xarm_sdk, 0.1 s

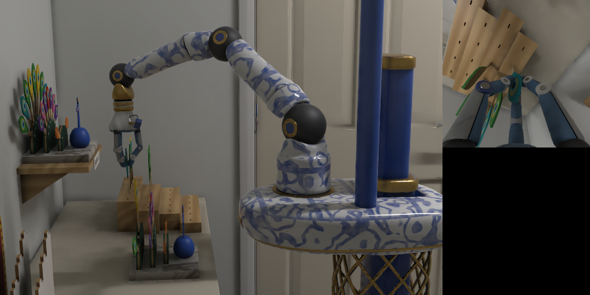R 536 -277 968, -1 11 -99, 100 1 -1, 3, tips 0 -12 148, 7 5 148, -8 5 147. Base. Camera 385 1615 1394, -7 -98 -20, -100 7 -1
arm.set_servo_cartesian([536.3, -277.3, 968.1, -179.6, -6.2, 90.5])
arm.set_gripper_position(20)
arm.move_thumb(0.0, -11.7, 147.7)
arm.move_index(6.5, 4.7, 148.1)
arm.move_middle(-8.1, 4.7, 147.4)
base.move(0.0, 0.0, 0.0)

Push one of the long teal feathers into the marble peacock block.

arm.set_servo_cartesian([535.9, -276.5, 983.8, -179.6, -6.2, 90.5])
arm.set_gripper_position(0)
arm.move_thumb(0.0, 2.3, 139.7)
arm.move_index(-10.5, -6.3, 135.1)
arm.move_middle(7.9, -4.3, 135.4)
base.move(0.0, -0.1, 0.0)
